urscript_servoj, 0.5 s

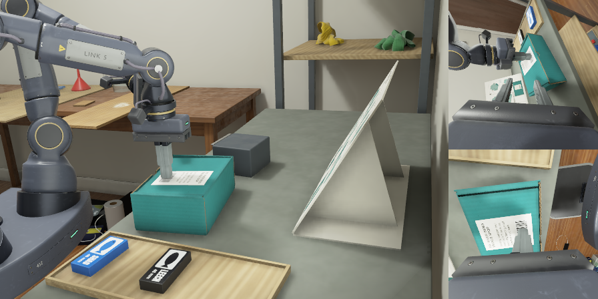R joints -50 40 -24 80 -2 73 123, 457 21 891, 0 0 -100, -100 3 0, 0. L joints 30 -13 14 127 60 52 162, 390 160 981, 56 -70 -44, -28 34 -90, 45. Torso joints 358. Base. Camera 820 -833 1237, -25 92 -31, 97 24 -6
servoj([-0.8736, 0.7023, -0.4161, 1.3959, -0.0388, 1.2661, 2.1384]) # right
rq_move(255) # right
servoj([0.5303, -0.2298, 0.2485, 2.2227, 1.0475, 0.9099, 2.8356]) # left
rq_move(150) # left
set_torso([0.358])
set_base([0.000, 0.000, 0.0000])

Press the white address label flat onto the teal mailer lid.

servoj([-0.7908, 0.5060, -0.4171, 1.3622, 0.0000, 1.3917, 2.0044]) # right
rq_move(155) # right
set_base([0.000, 0.000, 0.0001])
